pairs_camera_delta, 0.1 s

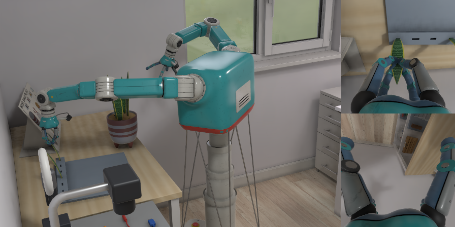R -45 -205 2427, -31 85 42, -93 -36 7, 126, tips 0 -94 107, 94 0 109, 0 95 109, -95 0 109. L -536 127 1964, 1 94 34, 87 16 -47, 3, tips 0 6 122, 9 0 123, 0 -10 123, -10 0 123. Base. Camera 920, -5 -93 -35

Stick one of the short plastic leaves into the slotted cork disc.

R: position x=+0 y=+0 z=+0 thumb thumb_x=+0 thumb_y=-1 thumb_z=+0 index index_x=+1 index_y=+0 index_z=-1 middle middle_x=+0 middle_y=+0 middle_z=+0 ring ring_x=+1 ring_y=+0 ring_z=+0 | L: position x=-2 y=-3 z=-1 rotation rx=-0.1 ry=-0.3 rz=+0.4 grip=-3 thumb thumb_x=+0 thumb_y=-15 thumb_z=-10 index index_x=-23 index_y=+0 index_z=-16 middle middle_x=+0 middle_y=+23 middle_z=-16 ring ring_x=+22 ring_y=+0 ring_z=-16 | base forward=+0 left=+0 turn_left=+0.0
